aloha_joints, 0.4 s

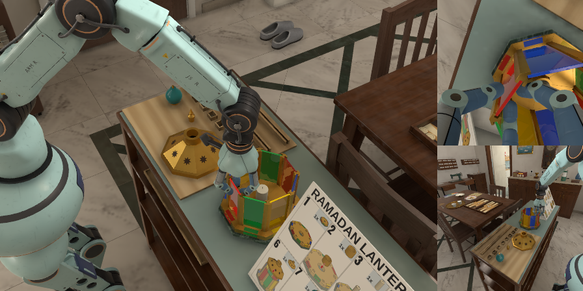R joints 38 34 96 4 46 -38, 406 -326 140, -2 0 -100, 100 -5 -2, 17, tips 0 -17 147, 14 8 147, -14 8 146. Torso joints 310. Base. Camera 29 -915 1052, 33 59 -74, 87 -50 -1
[0.665, 0.600, 1.682, 0.063, 0.808, -0.657, 0.12, 0.000, -0.017, 0.147, 0.014, 0.008, 0.147, -0.014, 0.008, 0.146, 0.310, 0.000, 0.000, 0.000]

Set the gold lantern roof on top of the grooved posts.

[0.618, 0.499, 1.737, 0.056, 0.849, -0.647, 0.41, 0.000, -0.038, 0.147, 0.033, 0.019, 0.147, -0.032, 0.019, 0.146, 0.310, 0.000, 0.000, 0.000]
